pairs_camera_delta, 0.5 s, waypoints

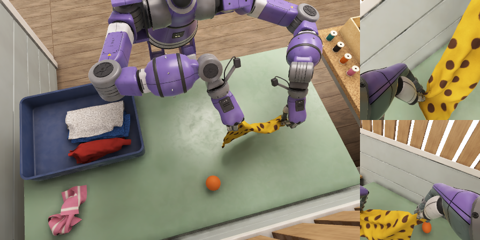R 187 5 792, 30 37 88, 32 83 -46, 0, tips 12 46 124, 21 49 125, 2 50 127, -12 47 122. L 415 6 958, -1 37 93, -19 -91 36, 0, tips 13 -39 125, 20 -51 126, 3 -50 125, -13 -47 122. Base. Camera 1040, 1 -37 -93

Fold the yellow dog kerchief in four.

R: position x=+14 y=+33 z=-13 rotation rx=-3.6 ry=-0.3 rz=-0.1 thumb thumb_x=+6 thumb_y=+27 thumb_z=-12 index index_x=-2 index_y=-17 index_z=-8 middle middle_x=+3 middle_y=-10 middle_z=-6 | L: position x=+15 y=+34 z=-14 rotation rx=-0.2 ry=+0.2 rz=-0.1 thumb thumb_x=+4 thumb_y=-29 thumb_z=-13 index index_x=+0 index_y=+19 index_z=-8 middle middle_x=+1 middle_y=+7 middle_z=-4 ring ring_x=+0 ring_y=-1 ring_z=+0 | base forward=+0 left=+0 turn_left=+0.0
